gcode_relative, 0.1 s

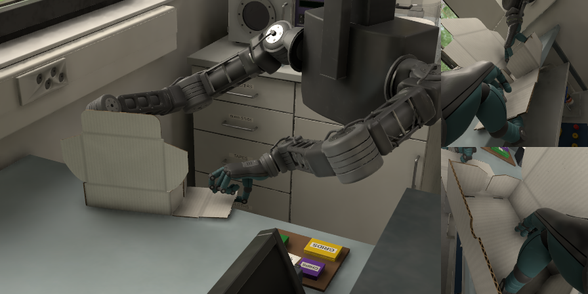R 574 -282 15, 2 3 -100, 20 98 3, 96, tips 15 -13 122, 21 106 124, 4 104 125, -12 106 122. L 388 -100 3, 44 -19 -88, -74 47 -47, 30, tips 16 -16 107, 16 -78 108, 6 -44 75, -10 -40 66. Base. Camera 1294 1048 859, -55 -71 -43, -79 62 -1

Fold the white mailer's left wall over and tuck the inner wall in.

T1 G91 G1 X0.0 Y0.0 Z0.0 A0.0 B0.0 C0.0 S87.0
T2 G91 G1 X0.2 Y-0.9 Z5.0 A0.3 B0.4 C0.0 S29.9
